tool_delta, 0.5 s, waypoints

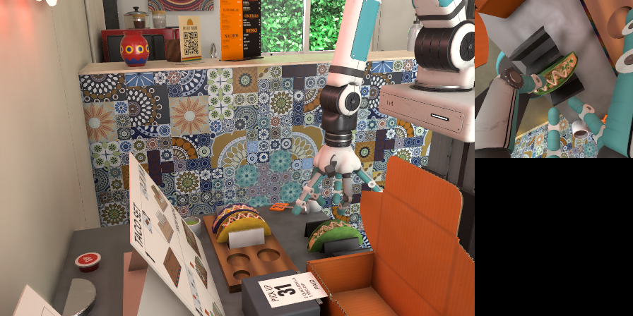R 223 410 861, 0 100 0, -25 0 97, 46, tips 0 -31 146, 113 -36 129, 18 25 146, -18 25 147, -113 -37 129. Base. Camera 1360, -1 32 95, 100 2 0

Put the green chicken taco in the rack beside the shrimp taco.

R494496504500500500499t500501499i500500500m500500500r500499500l500500500
